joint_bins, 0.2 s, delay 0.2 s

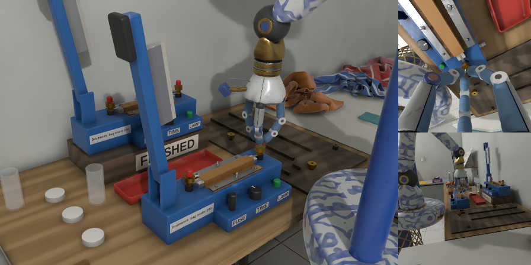R joints -32 7 20 128 -3 46 78, 266 257 130, -1 0 -100, 91 -41 -1, 9, tips 0 -9 146, 12 8 147, -12 7 147. Torso joints 470. Base. Camera -540 471 528, 90 -8 -43, -8 -100 3

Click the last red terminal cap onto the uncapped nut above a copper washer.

128 128 128 127 128 129 128 12 128 128 128 127 127 127 129 128 128 128 128 128 128
